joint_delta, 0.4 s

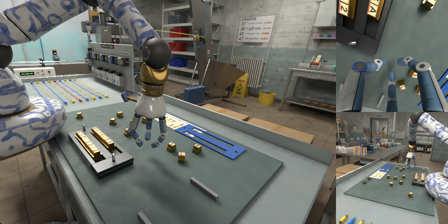R joints 4 53 -56 105 53 60 -79, 392 -301 72, -4 9 -99, 99 -11 -5, 30, tips 0 -23 147, 20 12 147, -20 12 146. Torso joints 589. Base. Camera 123 -698 346, 61 71 -35, 76 -64 4

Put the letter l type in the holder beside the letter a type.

R612605547225463589437499i500501500m500500500 B500500500
